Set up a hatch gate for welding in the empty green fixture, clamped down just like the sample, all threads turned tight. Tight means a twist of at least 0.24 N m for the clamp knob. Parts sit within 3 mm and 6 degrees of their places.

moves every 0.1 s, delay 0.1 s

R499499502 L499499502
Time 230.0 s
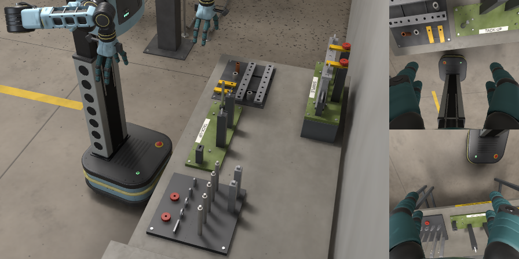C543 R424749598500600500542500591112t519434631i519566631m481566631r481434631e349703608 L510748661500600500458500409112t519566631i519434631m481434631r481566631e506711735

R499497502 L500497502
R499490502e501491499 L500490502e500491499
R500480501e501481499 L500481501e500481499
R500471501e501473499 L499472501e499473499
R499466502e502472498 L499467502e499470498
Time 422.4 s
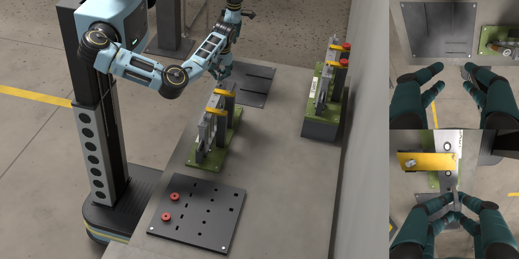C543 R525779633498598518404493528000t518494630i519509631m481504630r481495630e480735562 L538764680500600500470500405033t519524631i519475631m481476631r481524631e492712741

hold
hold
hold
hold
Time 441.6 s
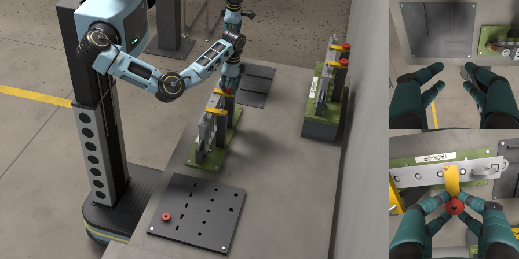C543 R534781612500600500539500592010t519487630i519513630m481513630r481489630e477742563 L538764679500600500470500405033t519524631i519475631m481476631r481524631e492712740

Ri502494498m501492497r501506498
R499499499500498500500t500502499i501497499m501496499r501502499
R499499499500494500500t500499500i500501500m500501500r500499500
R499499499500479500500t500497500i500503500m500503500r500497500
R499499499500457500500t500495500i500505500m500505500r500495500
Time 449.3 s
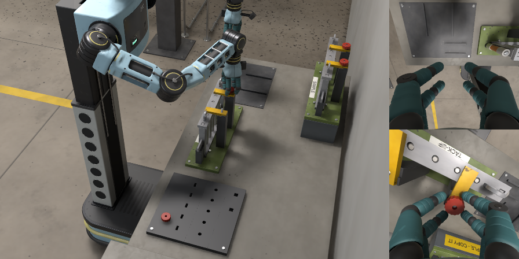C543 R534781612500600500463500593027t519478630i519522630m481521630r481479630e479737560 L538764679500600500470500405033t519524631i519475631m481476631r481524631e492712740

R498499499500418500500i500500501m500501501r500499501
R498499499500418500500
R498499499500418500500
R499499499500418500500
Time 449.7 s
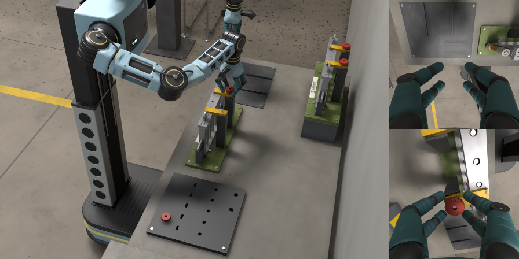C543 R534781612500600500405500530028t519478631i519522631m481522631r481478631e480733558 L538764679500600500470500405033t519524631i519475631m481476631r481524631e492712740

R499499499500418500500
R499499499500418501500e503491500
R498499500500419500500
R498499500500419500500
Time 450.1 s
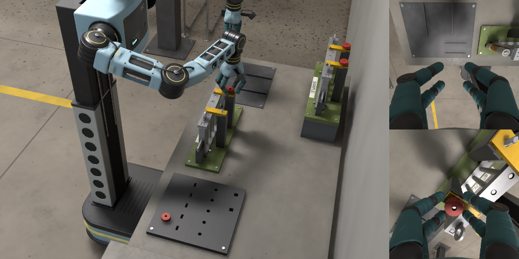C543 R534781612500600500417500445027t519478631i519522631m481522631r481478631e481730557 L538764679500600500470500405033t519524631i519475631m481476631r481524631e492712740

R498499499500418500500
R499499499500418500500
R499500499500418500500
R499499499500418500500
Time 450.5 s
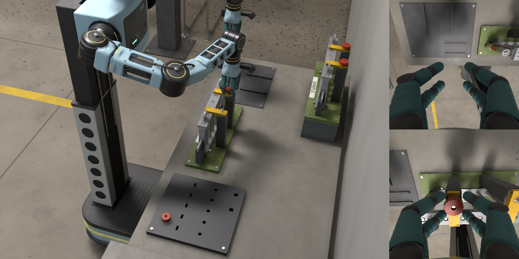C543 R534781612500600499490499401027t519478631i519522631m481522631r481478631e482727556 L538764679500600500470500405033t519524631i519475631m481476631r481524631e492712740

R498499499501418500500
R498499499500418501500
R498499499500419501500e501496501
R499499499500419500500
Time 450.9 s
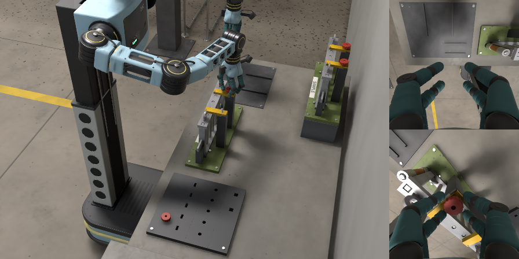C543 R534781612500600499571500429027t519478631i519522631m481522631r481478631e482724555 L538764679500600500470500405033t519524631i519475631m481476631r481524631e492712740

R499499500501419500500
R499499499500418500500
R499500499500418500500t500506500i500494500m500494500r500505500
R498500499500418500500
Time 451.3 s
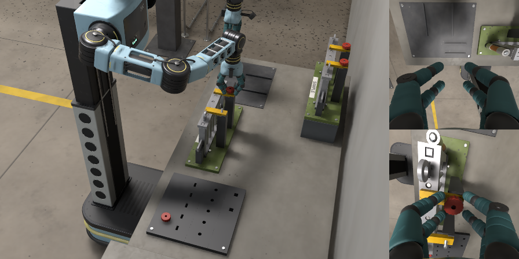C543 R534781612500600500600500510026t519479631i519521631m481521631r481479631e482723555 L538764679500600500470500405033t519524631i519475631m481476631r481524631e492712740

R499499499500432500500t500506500i500494500r500505500
R498499499500455500500t500504500i500495500m500495500r500505500
Rt500506498i500490497m500491497r500509497
Rt500512495i500481492m500482493r500517493
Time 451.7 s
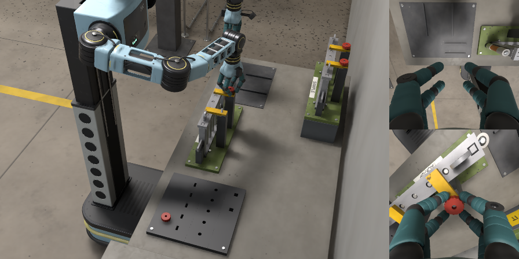C543 R534781612500600500577500564013t519486631i519516632m481514631r481486631e483721555 L538764679500600500470500405033t519524631i519475631m481476631r481524631e492712740

Rt500509496i500484493m500486494r500514494
R499499499t500507498i500488495m500491497r500509497
Rt499505499r500507498
R499498499500500500500t499504499i500492497m500495498r500505498
Rt499502499i500493498m500497499r500503499
Ri500494498m500498499
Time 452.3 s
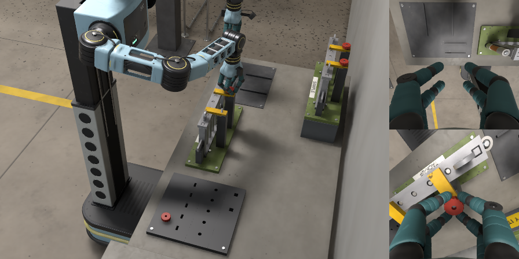C543 R534781612500600500575500566009t519488630i519513631m481510630r481489630e483721555 L538764679500600500470500405033t519524631i519475631m481476631r481524631e492712740

R499499499500513500500t500501500i500495499r500502500
R498499499500537500500i500496499m500499500r500501500
R498499499500560500500t500501500
R498500499500574500500i500497499m500500501r500501500e499508502
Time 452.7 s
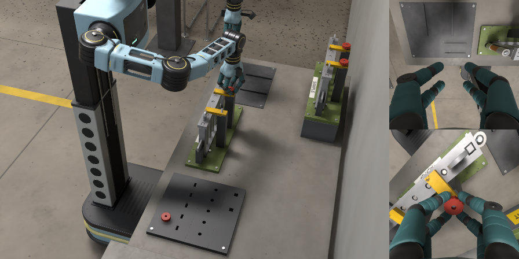C543 R534781612500600500591500541010t519487631i519514631m481511630r481488630e483721555 L538764679500600500470500405033t519524631i519475631m481476631r481524631e492712740

R498500499500580500500r500499500
R498500499500582499500m500501500
R499500499500583499500i500498499
R498500499500583499500t499501500
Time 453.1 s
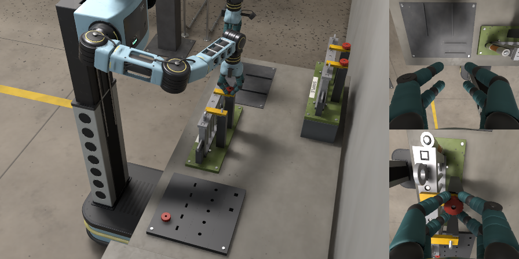C543 R534781612500600500590500456010t519487631i519514631m481512631r481487630e482724555 L538764679500600500470500405033t519524631i519475631m481476631r481524631e492712740

R499500499500583500500
R499499499500583500500
R499500499500583500500e498510503
R499500499500583499500
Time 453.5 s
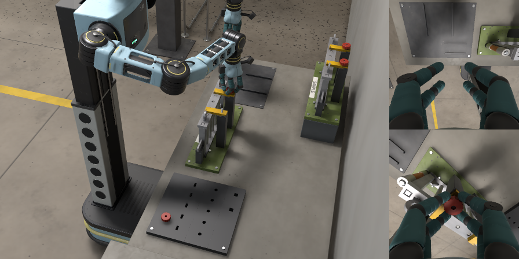C543 R534781612499600500522500402011t519487631i519514631m481512630r481487630e482726556 L538764679500600500470500405033t519524631i519475631m481476631r481524631e492712740

R499500499500583499500
R499500499500583500500
R499500499500583500500
R500500499500583500500
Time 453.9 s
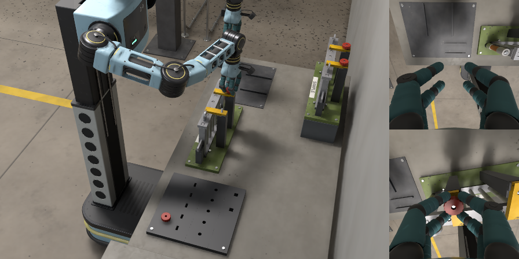C543 R533781612500600500437500422011t519487631i519514631m481512630r481487630e481729556 L538764679500600500470500405033t519524631i519475631m481476631r481524631e492712740

R500500499499583500500e497511506
R499500499500583500500t500500499
R499500498500583500500
R499500498500583500500
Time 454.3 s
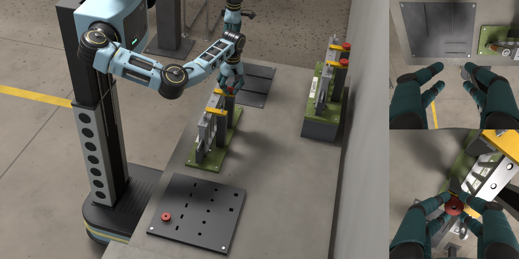C543 R534781613500600500400500500011t519487631i519514631m481512631r481488630e480732557 L538764680500600500470500405033t519524631i519475631m481476631r481524631e492712740

R499499498500583500500t500502500i500496499m500499500r500501500
R499499498500583500500t500503500i500493498m500495499r500504499
R499500498500583500500t500504499i500492497m500494498r500505498e496514509
R499500498500583500500t500502499i500493497m500495498r500503499
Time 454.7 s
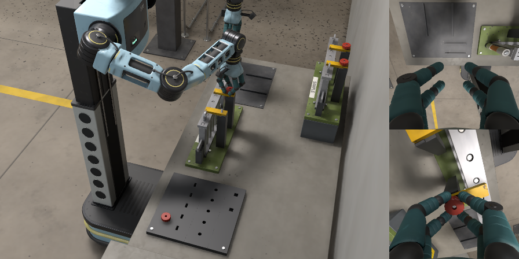C543 R534781612500600500438500578010t519488631i519514631m481512631r481489630e479736559 L538764680500600500470500405033t519524631i519475631m481476631r481524631e492712740

R498500499500583500500i500495498m500497499r500502499
R499500499500583500500t499500500i500496499m500498499r500501500
R499499499500569500500m500499500r500500501
R499500499500545500500i500497499
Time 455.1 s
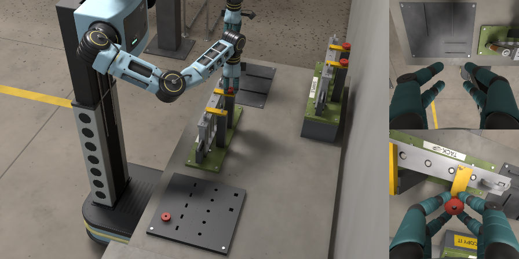C543 R534781612500600500520500598010t519488631i519514631m481512631r481489630e478740561 L538764679500600500470500405033t519524631i519475631m481476631r481524631e492712740

R499499499500523500500m500499500
Rt500501500r500499500
Rm500499500
Ri500497499
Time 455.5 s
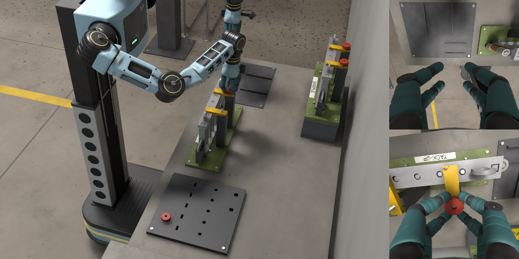C543 R534781612500600500539500592011t519487631i519514631m481512631r481488631e477741562 L538764679500600500470500405033t519524631i519475631m481476631r481524631e492712740

hold
R498500498500497500500t499500500i500498499m500501500r500499500
R498500498500494500500t500496500i500502499m500504500r500495500
R499500498500479500500t500492500i500506500m500508500r500491501
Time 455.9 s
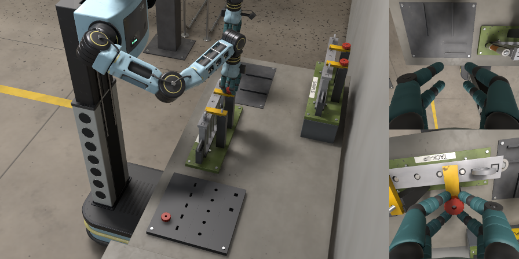C543 R534781612500600500537500593012t519487631i519515631m481513631r481488630e477741562 L538764679500600500470500405033t519524631i519475631m481476631r481524631e492712740

R499500499500457500500t500491500i500507500m500509500r500490501
R499499499500438500500t500493500i500506500m500509500
R499499500500426500500m500504500
R498499500500421500500t500499500i500501500
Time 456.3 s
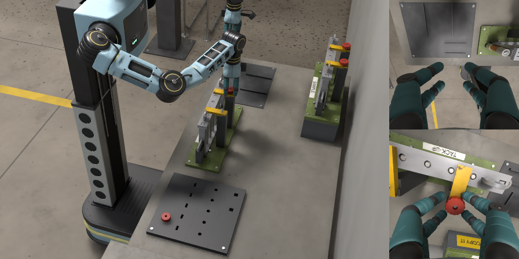C543 R534781612500600500484500599028t519478631i519522631m481522631r481478631e478738560 L538764679500600500470500405033t519524631i519475631m481476631r481524631e492712740

R498499499500419500500e504489495
R498499499500418500500
R498499499500418500500
R499499500500418500500
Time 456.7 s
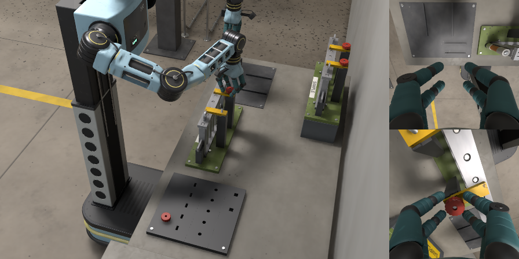C543 R534781612500600500413500550028t519478631i519522631m481522631r481478631e480734558 L538764679500600500470500405033t519524631i519475631m481476631r481524631e492712740

R499499499500419500500
R499499499500419500500
R498499499500419500500
R498499499500418500500
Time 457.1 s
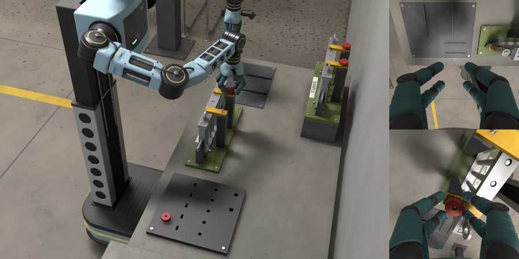C543 R534781612500600500406500465028t519478631i519522631m481522631r481478631e481730557 L538764679500600500470500405033t519524631i519475631m481476631r481524631e492712740

R498499499500418500500e502493499
R499499499500418500500
R499500500500418500500
R499499500500418500500
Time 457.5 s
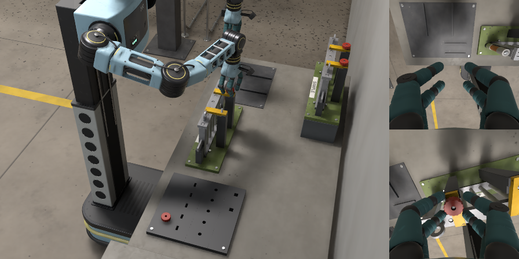C543 R534781612500600499468500405028t519478631i519522631m481522631r481478631e481728556 L538764679500600500470500405033t519524631i519475631m481476631r481524631e492712740

R499499499500418500500
R498499499501418501500
R498499499500419500500
R498499499500419500500
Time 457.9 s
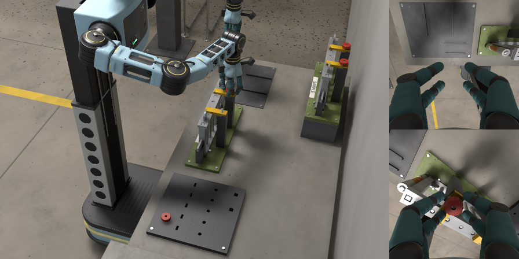C543 R534781612500600500553500415028t519478631i519522631m481522631r481478631e482725555 L538764679500600500470500405033t519524631i519475631m481476631r481524631e492712740

R499499499500418500500
R499499499500418500500
R499500499500418501500e501497502
R499500499500418501500t500505500i500495500m500495500r500506500
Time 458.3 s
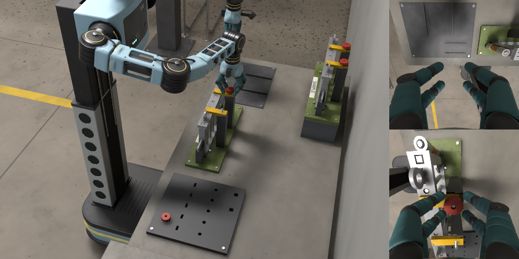C543 R534781612500600500599500488028t519478631i519522631m481522631r481478631e482722555 L538764679500600500470500405033t519524631i519475631m481476631r481524631e492712740

R499499499500419500500
R498499499500432500500t500505500i500495500m500495500r500506500
R498499499500455500500t500505500i500495500m500495500r500505500
Rt500502499i500496499m500497499r500504499
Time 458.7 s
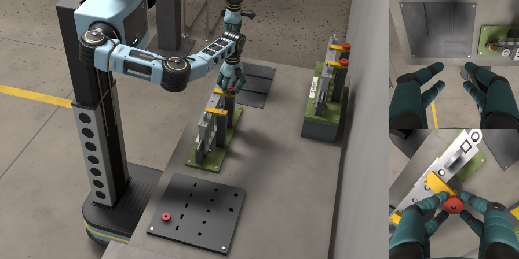C543 R534781612500600500580500560017t519484631i519517631m481517631r481484631e483721555 L538764679500600500470500405033t519524631i519475631m481476631r481524631e492712740

Rt500512495i500482492m500483493r500518492
Rt500518491i500472485m500473486r500528485
Rt500511496i500482492m500484493r500516493
Rt499509497i500485494m500488495r500511495
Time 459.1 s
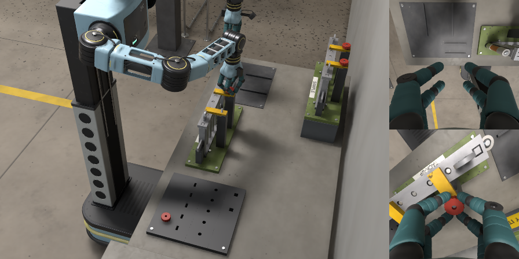C543 R534782612500600500575500566008t519488629i519512630m481510629r481491629e483721555 L538764679500600500470500405033t519524631i519475631m481476631r481524631e492712740

R498498499500513500500i500486494m500490496
R498499499500537500500t499508497i500487495m500490496r500510496
R499499499500560500500t500508497i500488495m500491496r500508496
R499499499500574500500t500507497
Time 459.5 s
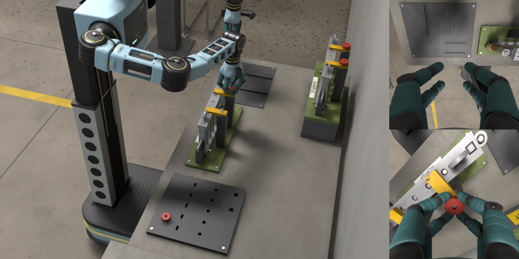C543 R534781612500600500591500541009t519487630i519512630m481511630r481491629e483722555 L538764679500600500470500405033t519524631i519475631m481476631r481524631e492712740

R499499499500580499500t500508497i500487495m500490496r500509496
R499499499500582499500t499509496i500487494m500489495r500511495e499508502
R499499499500583499500i500486494
R499499499500583499500i500487494
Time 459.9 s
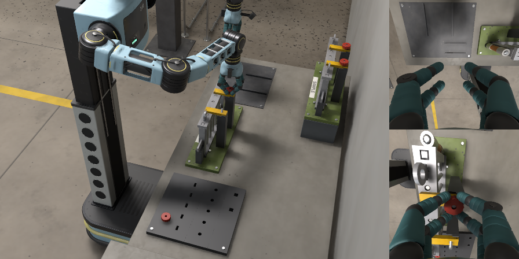C543 R534781612500600500590500456009t519487630i519512630m481511629r481490629e482724555 L538764679500600500470500405033t519524631i519475631m481476631r481524631e492712740

R499499499500583500500
R499499499500583500500
R500499499500583499500
R500499499500583499500
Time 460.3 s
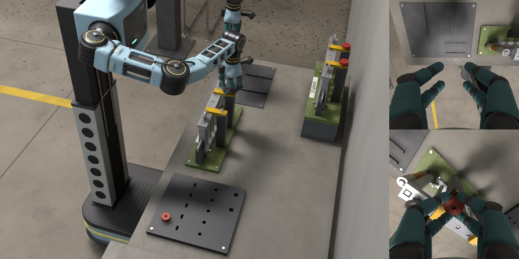C543 R533782612499600500522500402009t519487630i519512630m481511629r481490629e482726556 L538764680500600500470500405033t519524631i519475631m481476631r481524631e492712740

R500499499500583499500t500510496i500487494r500512495e498510503
R500499499500583500500m500488495
R500499498500583500500
R500499498500583500500r500511495
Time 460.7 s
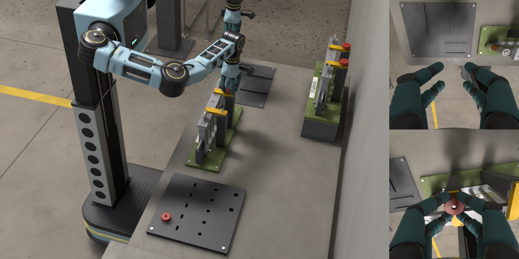C543 R533782613500600500438500422008t519487630i519512630m481511630r481491629e481729556 L538764680500600500470500405033t519524631i519475631m481476631r481524631e492712740

R500499498499583500500
R500499498499583500500
R499499498499583500500t499509497i500488495m500489495r500510496e497512506
R499499497500583500500
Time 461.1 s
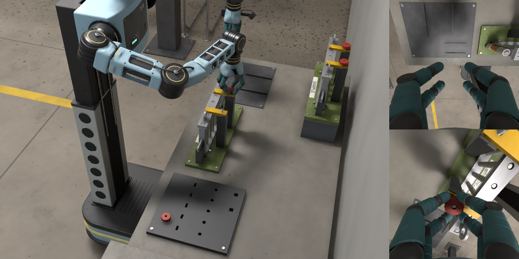C543 R534782613499600500400499500008t519487630i519512630m481511630r481491629e480732557 L538764680500600500470500405033t519524631i519475631m481476631r481524631e492712740

R499499497500583500500
R498499498500583500500t500508497i500488495m500490495r500508496
R498499498499583500500t500507498i500489496m500490496r500507497
R498499498499583500500m500491496r500506497
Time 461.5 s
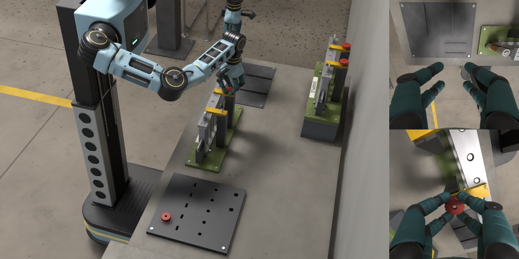C543 R534782612500600500438500578009t519487630i519512630m481512630r481491629e479736559 L538764679500600500470500405033t519524631i519475631m481476631r481524631e492712740

R498499498500583500500t500506498i500490496e495514510
R498499498500583500500t500505498i500491496m500493497r500504498
R498500499500570500500t500504498i500492497m500494498r500503499
R498500499500546500500i500493497m500495498r500502499
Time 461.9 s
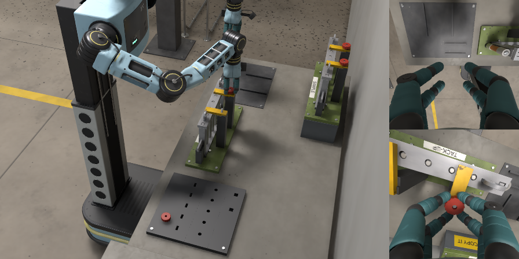C543 R534782612500600500520500598010t519487630i519513631m481512630r481491630e478740561 L538764679500600500470500405033t519524631i519475631m481476631r481524631e492712740

hold
Rt499505498i500492496m500494497r500504498
R498499499t499504499i500493498m500496499r500502499
Ri500493497m500495498r500503499
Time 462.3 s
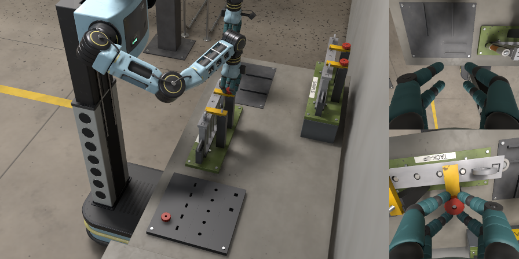C543 R534782612500600500539500592010t519487630i519513630m481512630r481490630e477741562 L538764679500600500470500405033t519524631i519475631m481476631r481524631e492712740

Rt500505498i500492497m500493498r500504499
R498499499500498500500t500503499i500496498m500496499r500502499
R498499499500494500500t500500499i500500499m500500499r500500499
R498499499500480500500t500498500i500502500m500502500r500498500
R498499499500460500500t500495500i500504500m500504500r500496500
R498499499500442500500t500492501i500506501m500508501r500491501
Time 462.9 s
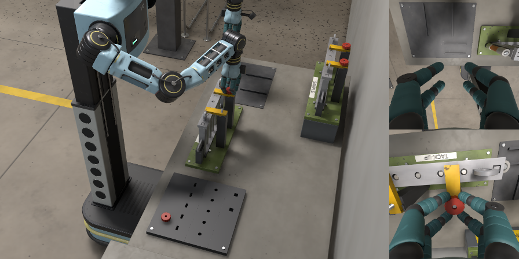C543 R534782612500600500529500596013t519486630i519515630m481513630r481489630e478740561 L538764679500600500470500405033t519524631i519475631m481476631r481524631e492712740

R498499500500431500500i500507500m500509501r500489501
R499499500500426500500i500505500m500506501
R499499499500424500500r500496500
R499500499500424500500r500499500
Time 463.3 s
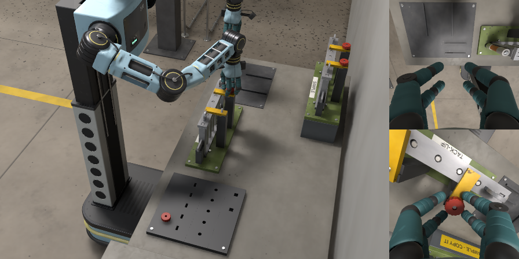C543 R534782612500600500458500591027t519479631i519522631m481521631r481479631e479736559 L538764679500600500470500405033t519524631i519475631m481476631r481524631e492712740

R499500499501424500500e503491496
R499499499501424500500
R498499499500423500500i500499500
R499499499500423500500
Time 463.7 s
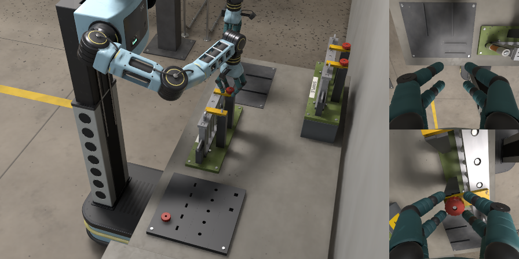C543 R534782612500600500405499530028t519478631i519523631m481522631r481478631e480733558 L538764679500600500470500405033t519524631i519475631m481476631r481524631e492712740

R498499499500423500500
R499499499500424500500
R499499499500424500500
R498499499500424500500
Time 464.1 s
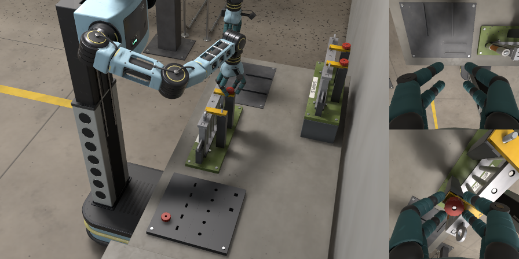C543 R534782612500600500413499450027t519478631i519522631m481522631r481478631e481729557 L538764679500600500470500405033t519524631i519475631m481476631r481524631e492712740

R498499499501424500500
R498499500501423500500e501495499
R498499500501423500500
R499499500500423500500
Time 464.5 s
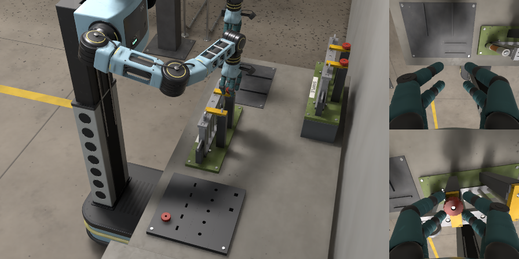C543 R534782612500600500478500402027t519478631i519522631m481522631r481478631e482727556 L538764679500600500470500405033t519524631i519475631m481476631r481524631e492712740

R499499499500424500500
R499499499500424500500
R499499499500424500500
R499500499500424500500
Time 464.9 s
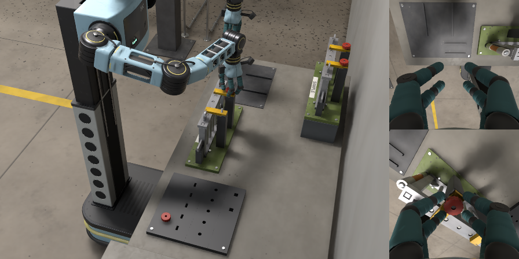C543 R534782612500600500557500418027t519478631i519522631m481522631r481478631e482724555 L538764679500600500470500405033t519524631i519475631m481476631r481524631e492712740

R498499499500424500500
R498500499500423500500t500504500i500496500m500495500r500504500
R498499499501423500500
R499499499500436500500t500504500i500496500m500495500
